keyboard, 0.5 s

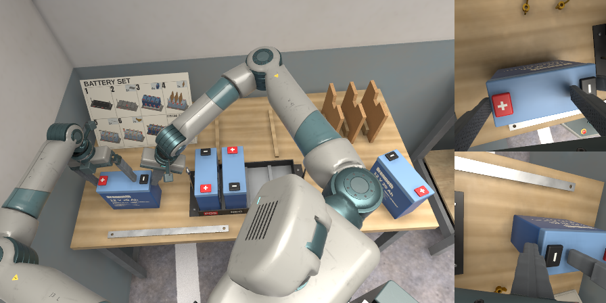R -303 921 493, -42 91 0, -91 -42 -1, 0. L -436 902 492, 15 99 1, 99 -15 1, 128. Base. Camera 1072, -5 84 55, 100 6 0

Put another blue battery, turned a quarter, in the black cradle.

R> d28 f1 e1 l5 L> a25 r10 s4 q1 j2
